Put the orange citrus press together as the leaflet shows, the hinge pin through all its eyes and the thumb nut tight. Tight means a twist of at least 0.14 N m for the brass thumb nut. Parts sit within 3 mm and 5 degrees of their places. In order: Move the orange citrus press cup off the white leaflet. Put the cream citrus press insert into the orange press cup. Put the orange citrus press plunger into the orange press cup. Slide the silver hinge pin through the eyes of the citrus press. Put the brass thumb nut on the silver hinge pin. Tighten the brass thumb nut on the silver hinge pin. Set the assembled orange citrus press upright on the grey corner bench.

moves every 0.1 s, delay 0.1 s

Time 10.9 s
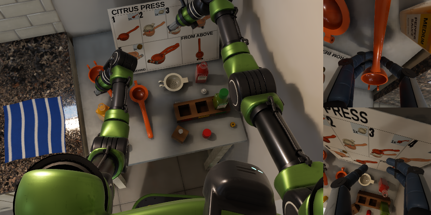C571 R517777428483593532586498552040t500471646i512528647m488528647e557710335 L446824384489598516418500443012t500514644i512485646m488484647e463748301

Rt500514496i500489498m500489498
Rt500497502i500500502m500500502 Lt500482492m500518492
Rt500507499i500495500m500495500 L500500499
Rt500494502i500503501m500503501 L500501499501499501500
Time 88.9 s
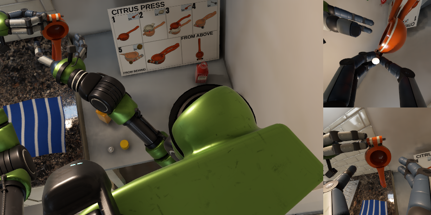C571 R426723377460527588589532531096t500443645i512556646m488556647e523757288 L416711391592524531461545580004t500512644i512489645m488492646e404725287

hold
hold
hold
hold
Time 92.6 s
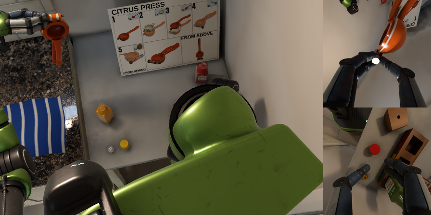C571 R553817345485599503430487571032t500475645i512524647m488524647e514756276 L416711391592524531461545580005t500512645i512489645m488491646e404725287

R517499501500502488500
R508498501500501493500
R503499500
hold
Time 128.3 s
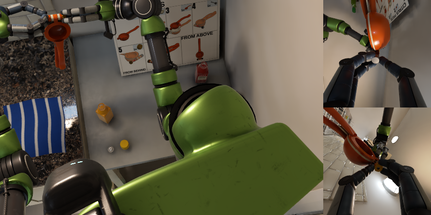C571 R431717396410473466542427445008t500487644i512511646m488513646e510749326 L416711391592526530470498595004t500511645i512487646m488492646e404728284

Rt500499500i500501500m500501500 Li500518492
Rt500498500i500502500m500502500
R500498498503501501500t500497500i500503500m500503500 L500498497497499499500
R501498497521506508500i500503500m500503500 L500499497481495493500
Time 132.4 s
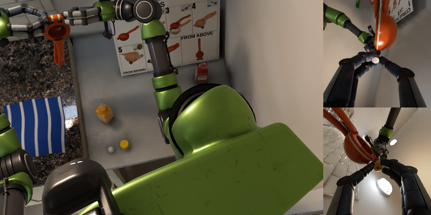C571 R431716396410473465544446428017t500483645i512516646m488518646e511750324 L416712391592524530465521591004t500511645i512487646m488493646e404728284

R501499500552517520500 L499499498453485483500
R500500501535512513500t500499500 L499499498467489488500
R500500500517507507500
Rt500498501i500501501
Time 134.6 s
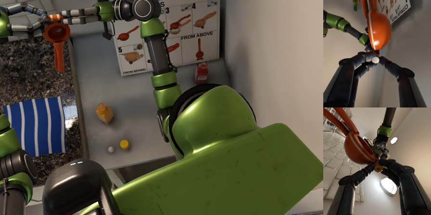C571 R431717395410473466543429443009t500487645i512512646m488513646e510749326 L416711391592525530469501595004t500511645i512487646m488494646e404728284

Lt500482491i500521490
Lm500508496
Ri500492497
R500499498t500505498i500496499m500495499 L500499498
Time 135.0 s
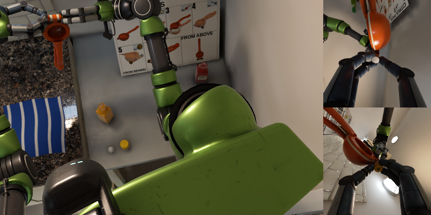C571 R431716395410473466542428445009t500487645i512512646m488513646e510749326 L416711391592526530470498595003t500511645i512487646m488494646e404728284

Rt500499500i500501500m500501500
Rt500498500i500502500m500502500
R500499497501500501500t500497500i500503500m500503500 L500499498499500499500
R501499497516504507500t500497500i500503500m500503500 L500499497485496494500
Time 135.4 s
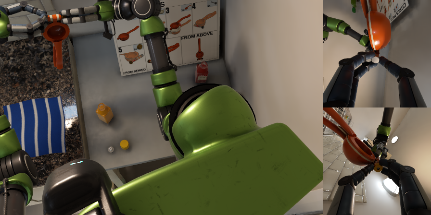C571 R431717395410473466542428445012t500485645i512513646m488515647e510749326 L416711391592526530469499595003t500511645i512487646m488494645e404728284

R502498498537511515500i500503500 L500499497466490487500
R502498499552516520500 L501499497453486483500
R503499499555518521500 L500498498450484482500
R502499500548516519500 L500499498455486484500
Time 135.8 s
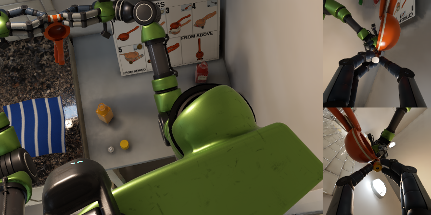C571 R431716395410473465544449426017t500482645i512516646m488517647e511751321 L416712391592524530465524590003t500511645i512487646m488494645e404726285

R501500501531511512500i500501500 L499499499471491490500
R500500500515506506500 L499499499486496495500
R500500499t500499500m500501500
Ri500501500
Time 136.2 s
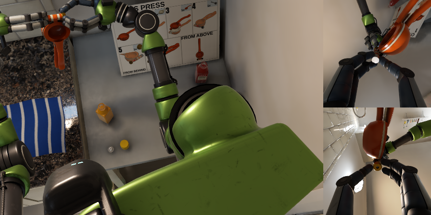C571 R432716396410473466534503406018t500482645i512517646m488517647e512752317 L416712391592523532461569562003t500511644i512487646m488494645e404722289

hold
hold
hold
hold
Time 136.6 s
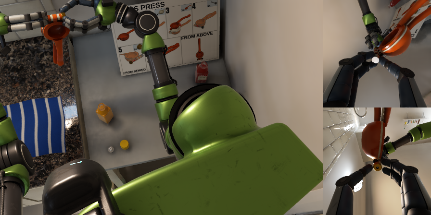C571 R432716396410473466534504406020t500481645i512518646m488518647e512753317 L416712391592523532461569561003t500511644i512487646m488494645e403722289

hold
hold
Lm500507497
hold
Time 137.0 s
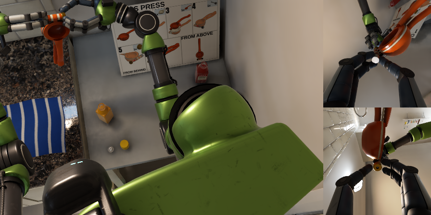C571 R432716396410473466534504406020t500481645i512518646m488518647e512753317 L416712391592523532461569561003t500511644i512487646m488494645e403722289

hold
hold
hold
hold
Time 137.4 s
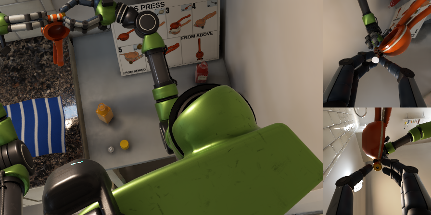C571 R432716396410473466534504406020t500481645i512518646m488518647e512753317 L416712391592523532461569561003t500511644i512487646m488494646e403722289

Rt500504500i500496500m500495500
R500498498499500499500
R499498498m500495500 L501498498501500500500
R499498498496499498500t500504500i500496500m500495499 L501498498504501501500
R498499497483494494500t500499500i500496500m500495500 L501498498517505506500
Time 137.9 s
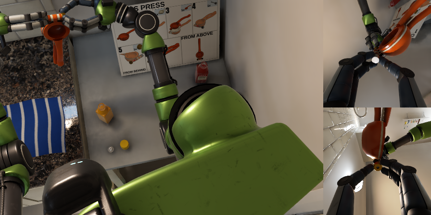C571 R432716396410473467534503406013t500484645i512515646m488514647e512753317 L416712391592523532461569561003t500511644i512487646m488494646e404722289

R498499496466489488500i500496500m500499500 L500498498531509512500
R498499496452485482500t500503499i500499500m500497499 L500498498544513516500i500522489
R498499497442483478500t500511496i500497498m500494497 L500497498553516519500
R499499499449486480500t500516494i500495497m500490496 L500498498547513517500
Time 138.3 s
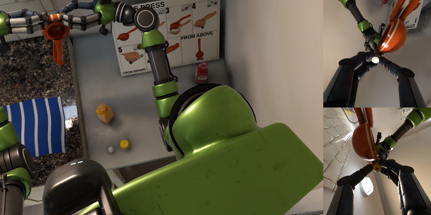C571 R431716395410472465542469415013t500483646i512511646m488513647e512752320 L416711391592524531462542582003t500511644i512487646m488494646e404725287

R499499499468491487500i500492496m500490496 L499498499530507510500
R500499499487496494500m500489496
Rt500512495i500490497
Ri500490496
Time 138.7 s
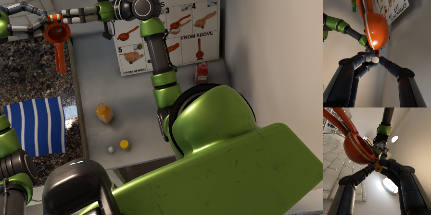C571 R431717396410473467542428445007t500488644i512512646m488512646e510749326 L416711391592526530469499595003t500511644i512487646m488494646e404728284

Rm500489495
R500499498500500500500
R500499498t500506498i500495498m500494498 L500499498500500500500
Rt500501500i500499500m500500501
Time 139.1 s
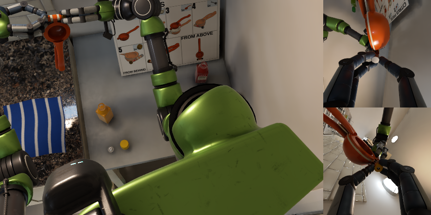C571 R431716395410473467542428445008t500487644i512512646m488512646e510749326 L416711391592525530469499595003t500511644i512487646m488494646e405728284

Rt500499500i500502500m500501500 Lm500506498
Rt500498500i500503500m500503500
R500498497513503505500t500497499i500504499m500504499 L500498497489497496500
R501498498534509513500i500503500 L500499497470491489500
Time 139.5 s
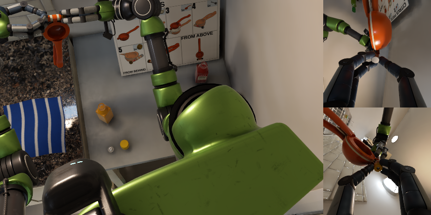C571 R431717396410473467542428445012t500485645i512514646m488514647e510749326 L416711391592525530469499595003t500511644i512487646m488494646e404728284

R502498498550515519500m500502500 L500499497455487483500
R503499499555517521500t500499500 L500499498449485482500
R503499500551517519500 L499499498453485483500
R501500501535512513500 L499499499467490489500
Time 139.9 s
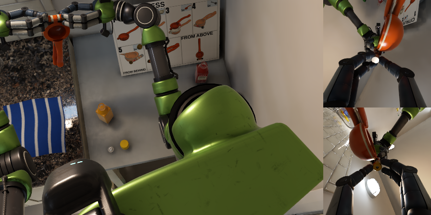C571 R431716395410473465543463418017t500483644i512517646m488517647e512752320 L416712391592523530463536585003t500511644i512487646m488494646e404725286

R500501501518507507500t500501500m500502500
Rt500500501i500501500
R500499498t500499501
L501498497500500500500
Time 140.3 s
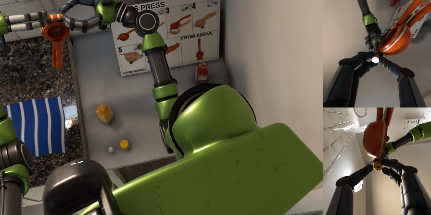C571 R432716396410473466534504406018t500483644i512517646m488518647e512752317 L416712391592523532461569561003t500511644i512487646m488495646e403722289

Ri500501500
Rt500499500
hold
hold
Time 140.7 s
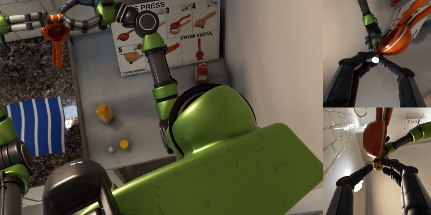C571 R432716396410473466534504406020t500482645i512518646m488519647e512752317 L416712391592523532461569561003t500511644i512487646m488495646e404722289

R500500497t500504500i500496500m500495500
R499500496
Ri500496500m500495500
Rt500504500i500496500m500494500
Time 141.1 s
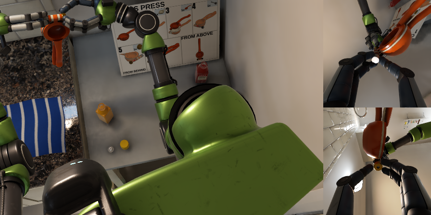C571 R432717396410473466534504406015t500484645i512516646m488516647e512753317 L416712391592523532461569561003t500511644i512487646m488495646e404722289

Rt500499500i500496500m500495500
Ri500495500m500499500
Rt500505498i500497499m500496498 Li500523488
R500499498t500515494i500492496m500491495
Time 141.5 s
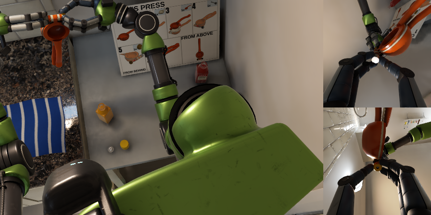C571 R431716396410473466534504406012t500483645i512513647m488512647e512753317 L416712391592523532461569561003t500511644i512487646m488495646e404722289

Rt500523489i500486493m500484492
Rt500522489i500484493m500483493
Ri500484493 Li500521489
Rm500483493
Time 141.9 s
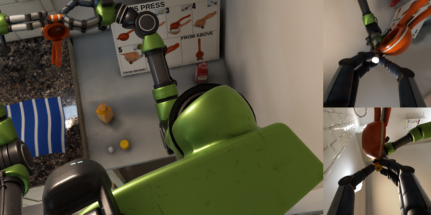C571 R431717396410473466534504406007t500487644i512512646m488511646e512753317 L416712391592523532461569561003t500511644i512487645m488494646e404722289

R500499499
Li500522488
hold
hold
Lt500486494i500517492m500504498
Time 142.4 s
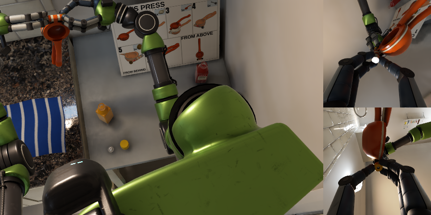C571 R431717396410473466534504406007t500487644i512512646m488511646e512753317 L416712391592523532461569561003t500511644i512487645m488495646e404722289

Lt500495498i500506498m500501499
Lt500501500i500499500m500499500
Lt500502500i500498500m500498500
Lt500503500i500497500m500496500
Lt500502499i500497499m500495500
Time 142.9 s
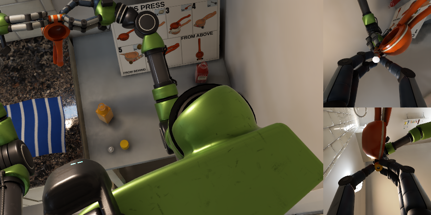C571 R431717396410473466534504406007t500488644i512512646m488511646e512753317 L416712391592523532461569561008t500514645i512485646m488494646e404722289

R500499498 L500499498t500501499i500498500
Li500501500
L500499498500500501500i500503500
hold
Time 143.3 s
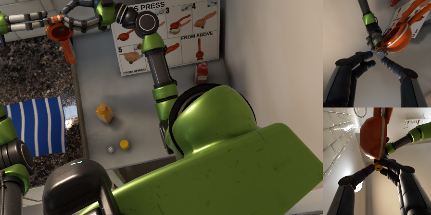C571 R431717396410473466534504406007t500487644i512512646m488511647e512753317 L416712391592523532461569561014t500517645i512483645m488490646e404722290

hold
Rt500519491i500484493m500483492 L501500498
L502500498t500498499
L503500498
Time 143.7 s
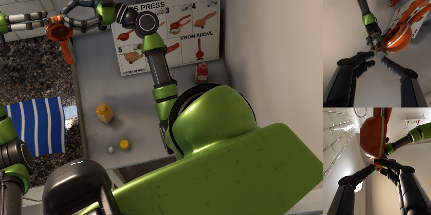C571 R431717396410473466534504406007t500487644i512512646m488511647e512753317 L416712391592524532461569561013t500517645i512485645m488489646e404722290

hold
R500498498 Lt500499500
hold
hold
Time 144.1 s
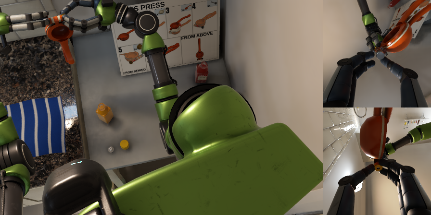C571 R431717396410473466534504406007t500487644i512512645m488511647e512753317 L417712391592524532461569561012t500516644i512486645m488489646e404722290

Rt500517492i500486494m500485492
Rt500513495i500489496m500488494
L500499497
hold
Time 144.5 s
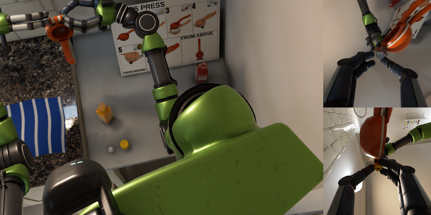C571 R431717396410473466534504406007t500487644i512512645m488511646e512753317 L417712391592524532461569561012t500516644i512486645m488489646e404722290

Ri500490496 Lt500499500
hold
hold
L500499497500500499500t500506501i500494501m500490501
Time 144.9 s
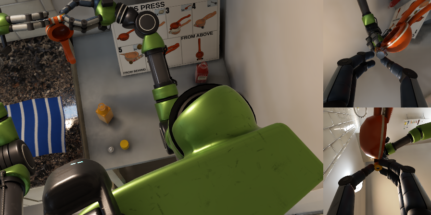C571 R431717396410473466534504406008t500486645i512512645m488511646e512753317 L417712391592524532461569561012t500516645i512486645m488489646e404722289

L500500497501500498500t500508501i500493501m500489500
L500503496504499496500t500509501
L499507495506499494500m500495500
L499509495507498492500t500501500
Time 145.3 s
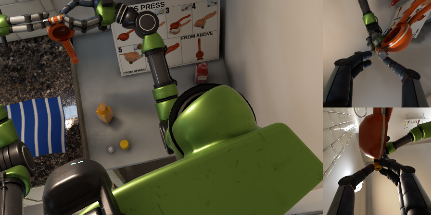C571 R431717396410473466534504406008t500486645i512512645m488511646e512753317 L417713391592521533462568563027t500524646i512480646m488479646e404723289

L499508495507498492500t500499500
L499506496506499494500t500498500
L499503496504499496500
L500501497
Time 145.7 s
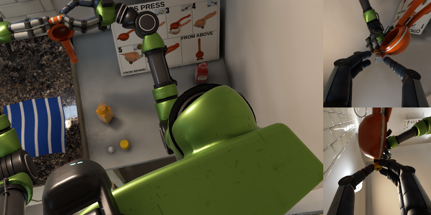C571 R431717396410473466534504406008t500486645i512512645m488511646e512753317 L416715390593510536467566567028t500524646i512479646m488478646e405728284

hold
hold
hold
L500499498
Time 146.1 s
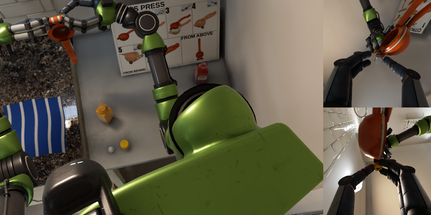C571 R431717396410473466534504406008t500486645i512512645m488511646e512753317 L416716390593509536467566568027t500523646i512479646m488478646e405729283

hold
Rt500514494i500491498
hold
hold
